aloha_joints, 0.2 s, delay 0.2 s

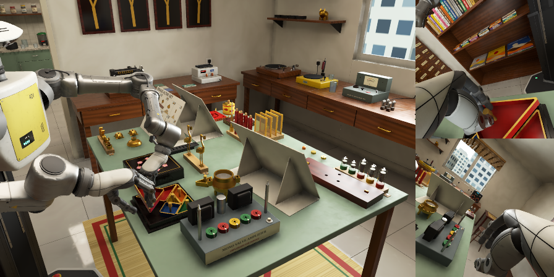R joints 23 98 -40 130 25 -18 68, 578 -347 309, 38 18 -91, 82 38 42, 27, tips 15 29 134, 25 72 136, 6 72 135, -11 73 131. L joints 73 44 -83 104 117 -52 -61, 512 28 107, -7 -5 -100, 50 86 -7, 8, tips 16 -37 135, 25 -60 136, 6 -61 135, -11 -55 132. Torso joints 794. Base. Camera 770 -999 784, -2 91 -41, 100 1 -2
[1.278, 0.774, -1.445, 1.818, 2.050, -0.908, -1.072, 0.07, 0.016, -0.037, 0.135, 0.025, -0.060, 0.136, 0.006, -0.061, 0.135, -0.011, -0.055, 0.132, 0.397, 1.714, -0.706, 2.274, 0.429, -0.321, 1.180, 0.26, 0.015, 0.029, 0.134, 0.025, 0.072, 0.136, 0.006, 0.072, 0.135, -0.011, 0.073, 0.131, 0.794, 0.000, 0.000, 0.000]

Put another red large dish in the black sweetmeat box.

[1.259, 0.720, -1.469, 1.773, 2.028, -0.887, -1.100, 0.00, 0.016, -0.043, 0.133, 0.024, -0.055, 0.134, 0.006, -0.061, 0.136, -0.011, -0.055, 0.132, 0.395, 1.714, -0.705, 2.274, 0.428, -0.321, 1.182, 0.26, 0.015, 0.029, 0.134, 0.025, 0.072, 0.136, 0.006, 0.072, 0.135, -0.011, 0.073, 0.131, 0.794, 0.000, 0.000, 0.000]
